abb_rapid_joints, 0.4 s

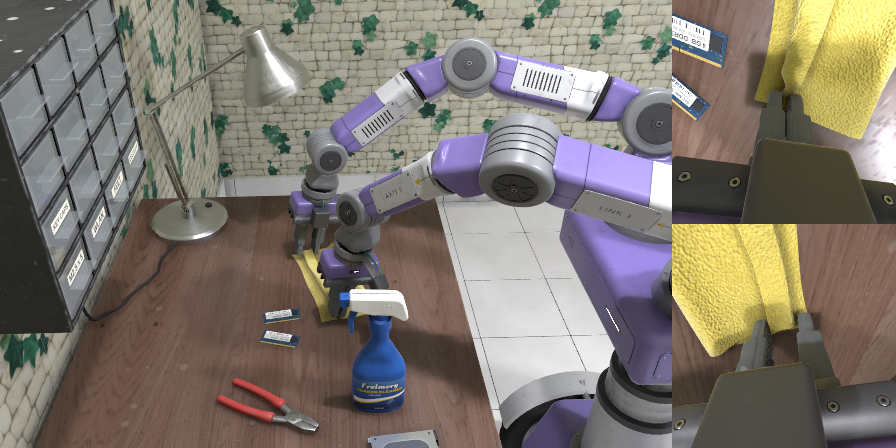R joints 18 68 14 60 -43 44 -95, 636 -256 753, 21 1 -98, 93 30 20, 26. L joints -18 76 6 66 -43 41 -22, 576 -65 754, 21 -2 -98, -93 -31 -19, 6. Torso joints 183. Camera 580 847 1558, 0 -83 -56, -100 2 -2
T_ROB_R: MoveAbsJ [18.0,67.7,14.2,59.6,-42.9,44.0,-95.0], vmax, fine, tool0;
T_ROB_R: g_MoveTo 25.7;
T_ROB_L: MoveAbsJ [-17.6,75.5,5.6,66.1,-43.3,41.0,-21.7], vmax, fine, tool0;
T_ROB_L: g_MoveTo 5.6;
Set_torso [183.1];

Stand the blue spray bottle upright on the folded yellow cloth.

T_ROB_R: MoveAbsJ [17.9,67.9,14.2,59.4,-42.9,44.1,-95.0], vmax, fine, tool0;
T_ROB_L: MoveAbsJ [-17.6,75.6,5.6,65.8,-43.3,41.0,-21.8], vmax, fine, tool0;
T_ROB_L: g_MoveTo 25.9;
